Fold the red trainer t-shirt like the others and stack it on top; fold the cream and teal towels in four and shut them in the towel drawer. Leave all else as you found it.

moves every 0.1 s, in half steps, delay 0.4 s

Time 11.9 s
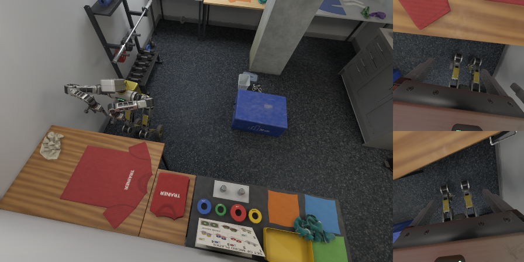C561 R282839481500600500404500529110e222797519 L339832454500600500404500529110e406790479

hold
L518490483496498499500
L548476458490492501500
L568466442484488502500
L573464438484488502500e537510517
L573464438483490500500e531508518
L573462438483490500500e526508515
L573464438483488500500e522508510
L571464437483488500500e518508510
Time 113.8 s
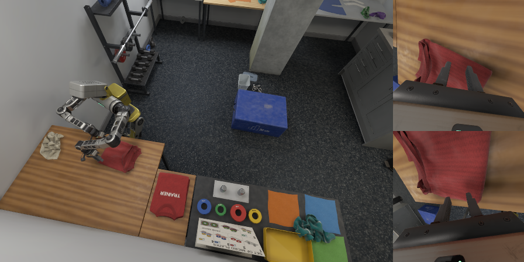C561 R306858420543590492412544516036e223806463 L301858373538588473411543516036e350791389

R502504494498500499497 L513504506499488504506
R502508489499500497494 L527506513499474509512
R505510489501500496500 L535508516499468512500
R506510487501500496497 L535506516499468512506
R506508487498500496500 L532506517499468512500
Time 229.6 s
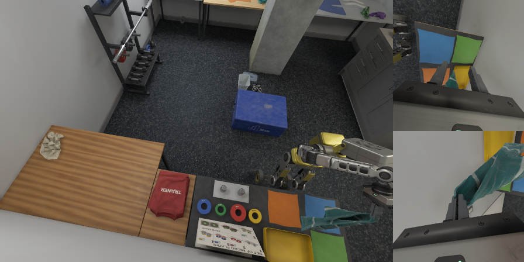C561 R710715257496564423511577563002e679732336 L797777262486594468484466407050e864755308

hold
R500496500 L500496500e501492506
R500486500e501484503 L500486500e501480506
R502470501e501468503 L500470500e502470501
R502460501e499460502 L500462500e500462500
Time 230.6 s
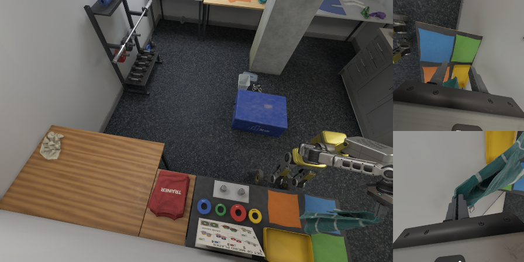C561 R709707257496564423511577563002e679724337 L796770262486594468484466407050e864747308

hold
R500498500
hold
hold
hold
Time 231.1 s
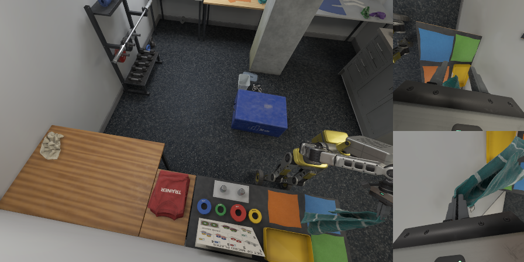C561 R709706257496564423511577563002e679723337 L796768262486594468484466407050e864745308

hold
hold
hold
hold
hold
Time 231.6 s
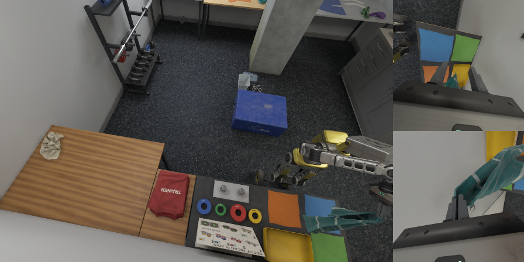C561 R709706257496564423511577563002e679723337 L796768262486594468484466407050e864745308

hold
hold
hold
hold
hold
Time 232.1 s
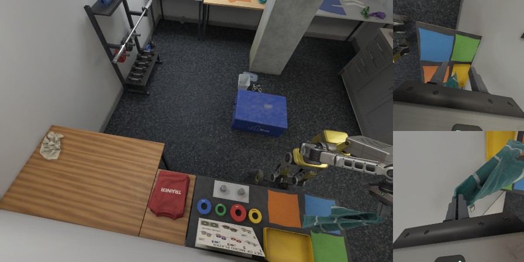C561 R709706257496564423511577563002e679723337 L796768262486594468484466407050e864745308

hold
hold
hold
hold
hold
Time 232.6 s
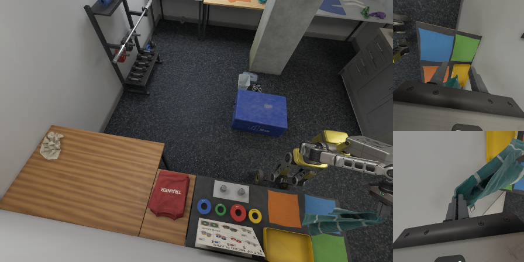C561 R709706257496564423511577563002e679723337 L796768262486594468484466407050e864745308

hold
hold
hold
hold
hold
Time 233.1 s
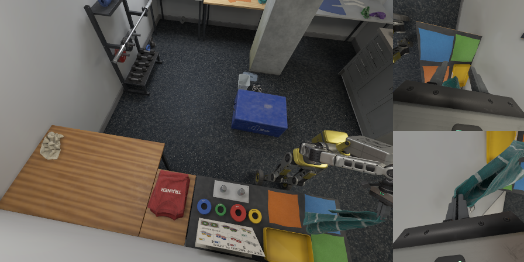C561 R709706257496564423511577563002e679723337 L796768262486594468484466407050e864745308

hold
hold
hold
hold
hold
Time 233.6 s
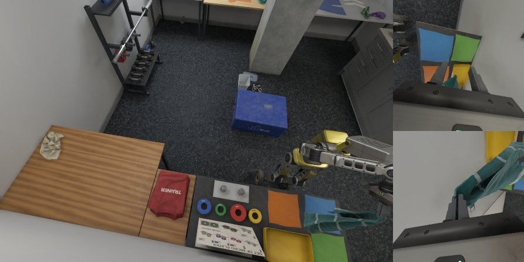C561 R709706257496564423511577563002e679723337 L796768262486594468484466407050e864745308

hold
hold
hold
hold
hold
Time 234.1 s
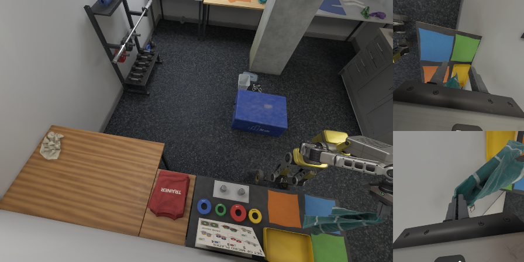C561 R709706257496564423511577563002e679723337 L796768262486594468484466407050e864745308

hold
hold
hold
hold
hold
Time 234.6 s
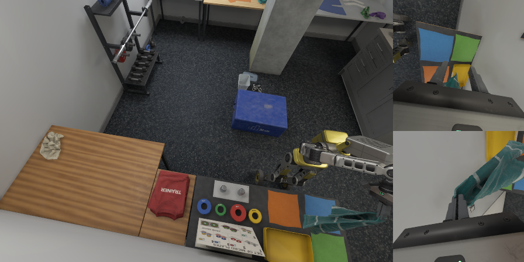C561 R709706257496564423511577563002e679723337 L796768262486594468484466407050e864745308

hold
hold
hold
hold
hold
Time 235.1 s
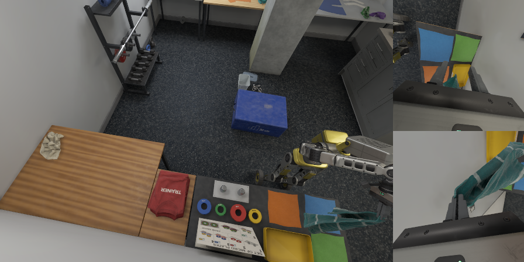C561 R709706257496564423511577563002e679723337 L796768262486594468484466407050e864745308

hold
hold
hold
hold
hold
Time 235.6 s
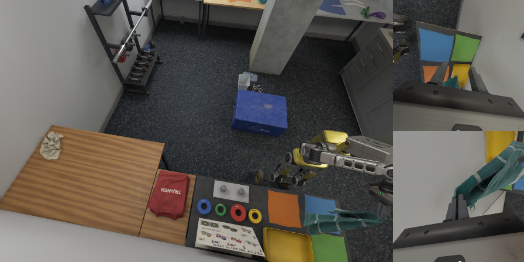C561 R709706257496564423511577563002e679723337 L796768262486594468484466407050e864745308

L487498498503502517500
L474494499509502533500
L472492498511502537500
L471490497511504537500
L468490498510504538500
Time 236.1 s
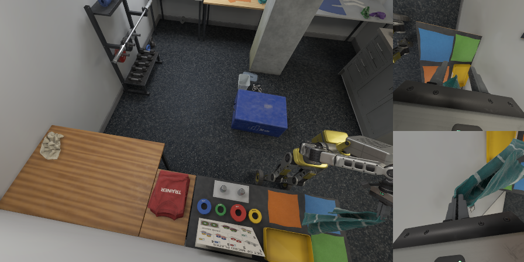C561 R709706257496564423511577563002e679723337 L796768262485594468484466407050e864745308

L469490499510502538500
L472488498510502538500
L471486497510504538500
L471488497511504537500
L472488498510502536500e513524502
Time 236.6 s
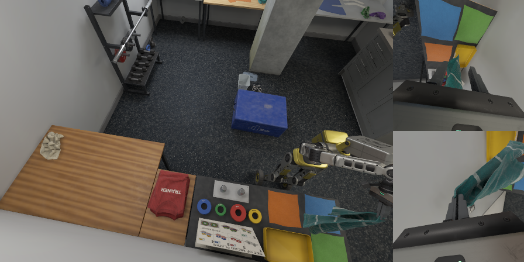C561 R709706257496564423511577563002e679723337 L787766261450584479493472404050e868753308

L473486497509502537500e514522504
L472486498510504538500
L473486497511504537500
L473486497511502537500
L475486498510502538500
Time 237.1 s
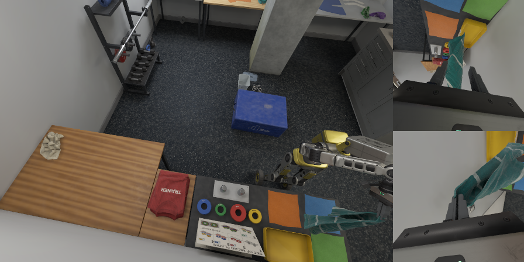C561 R709706257496564423511577563002e679723337 L780762261425565487499480402050e871759307

L477484499509504537500
L476484496509504537500
L476484496511502537500
L476484496511502537500
L479484498510502536500
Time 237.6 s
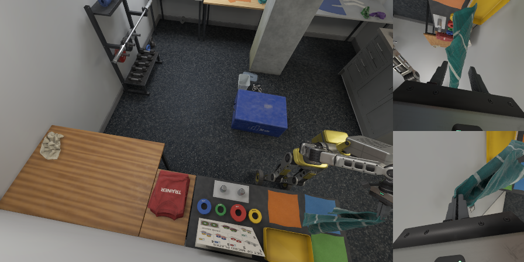C561 R709706257496564423511577563002e679723337 L772758260406533496501491400050e873769306

L487490498506502523500
hold
hold
hold
hold
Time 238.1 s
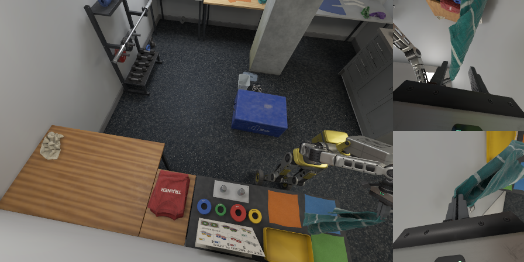C561 R709706257496564423511577563002e679723337 L767754259400503500500500400050e872778304

hold
hold
hold
hold
hold
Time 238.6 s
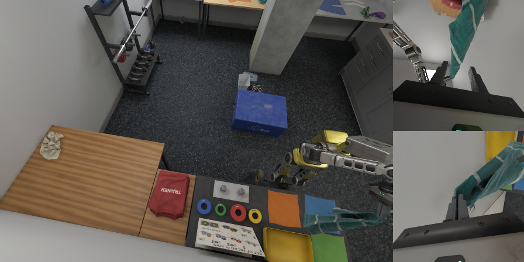C561 R709706257496564423511577563002e679723337 L767754259400503500500500400050e872778304

hold
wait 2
L473490501500500500515
L444480501500500500530
L432476500e459472465
L433476499500500500515e461466472
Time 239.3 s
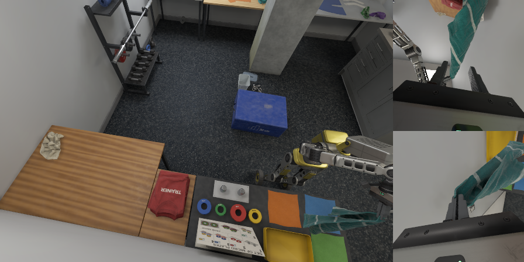C561 R709706257496564423511577563002e679723337 L767754259400503500500500400050e872778304

L435474500e457470471
L435474500500500500515
L435476500
L435478500
L434488501
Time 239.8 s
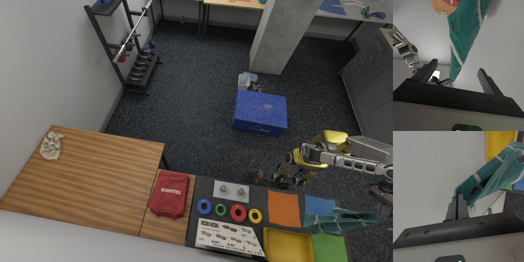C561 R709706257496564423511577563002e679723337 L750748259400503500500500400095e862771296

L434496501
L432500500
L432502500
L432502500
L433502499
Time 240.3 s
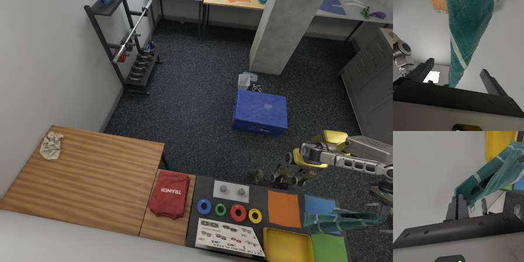C561 R709706257496564423511577563002e679723337 L732744259400503500500500400110e848765289

L431504499
L435504500
L461502500
hold
L503498499
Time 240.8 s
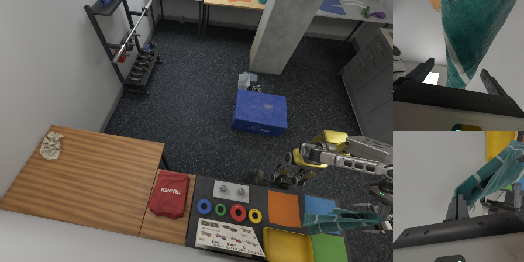C561 R709706257496564423511577563002e679723337 L713744259400503500500500400110e833763285

L503498499500500500460
L500500500500500500460
L500500500500500500460
L500500500500500500485
L500500500500500500490
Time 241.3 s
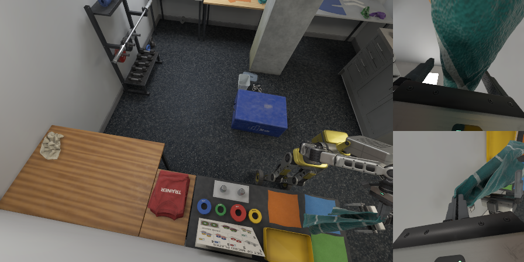C561 R709706257496564423511577563002e679723337 L708744259400503500500500400110e828762284

L500500500500500500490
L500500500500500500490
L500500500500500500490
L500500500500500500490
L500500500500500500490
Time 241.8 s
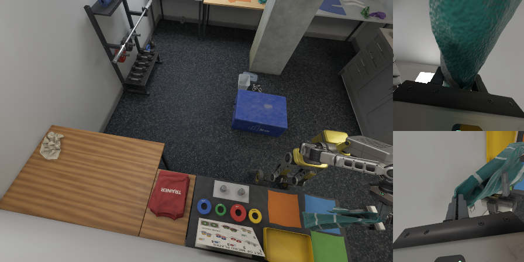C561 R709706257496564423511577563002e679723337 L708744259400503500500500400045e828762284

L500500500500500500490
L500500500500500500490
L500500500500500500491
L500500500500500500493
L499500502500500500495
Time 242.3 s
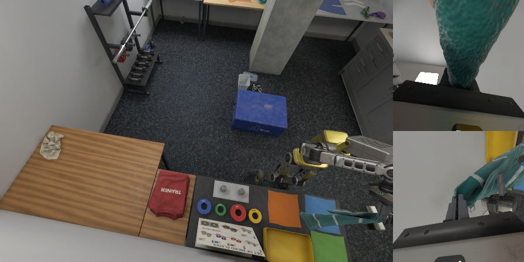C561 R709706257496564423511577563002e679723337 L708744259400503500500500400019e828762284

hold
hold
hold
hold
hold
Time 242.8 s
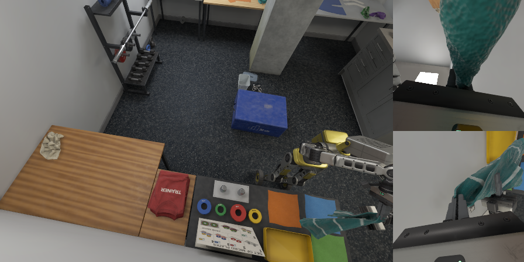C561 R709706257496564423511577563002e679723337 L708744259400503500500500400006e828762284

hold
hold
hold
hold
hold
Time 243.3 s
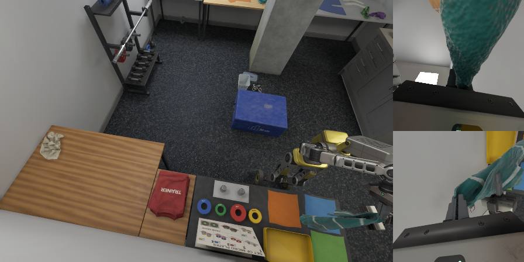C561 R709706257496564423511577563002e679723337 L708744259400503500500500400006e828762284

hold
hold
hold
B498500500
B491500500
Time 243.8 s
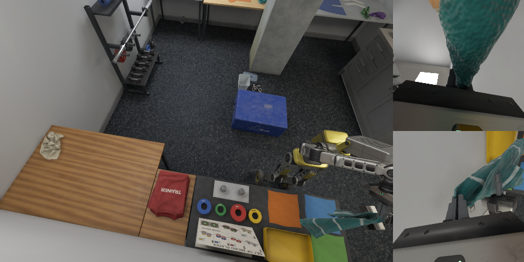C561 R709706257496564423511577563002e679723337 L708744259400503500500500400006e828762284

B480500500
B468500500
B458500500
B450500500
B443500500
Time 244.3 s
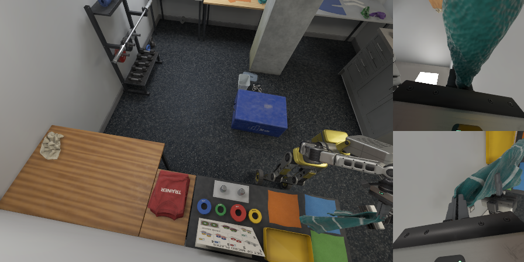C561 R709706258496564423511577563002e679723338 L708745261400503500500500400006e828762286

B438500500
B435500500
B434500500
B435500500
L501500498 B438500500
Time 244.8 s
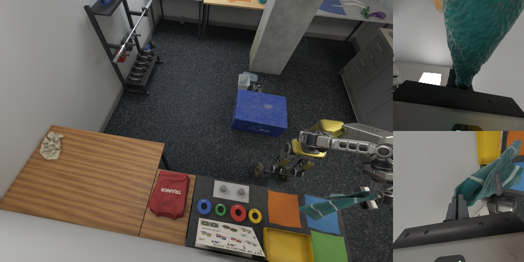C561 R714706288496564423511577563002e684723368 L713744290400503500500500400006e833762316

B443500500
B449500500
B457500500
B467500500
B478500500
